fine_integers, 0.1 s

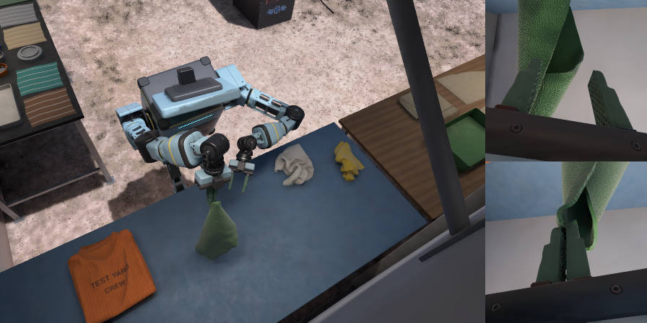R 612 -160 1332, 29 -23 -93, 5 97 -23, 4. L 506 16 1081, 66 -63 -41, 69 72 1, 50. Base. Camera 1070 -384 2323, -45 33 -83, 52 85 6
61168,-15979,133210,244,28207,-3393,353,50641,1608,108150,7577,18838,-4811,5033,0,0,0

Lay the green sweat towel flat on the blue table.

61117,-16030,133658,-1401,27872,-3537,0,50667,1975,107236,7943,18825,-5031,5033,0,-14,0
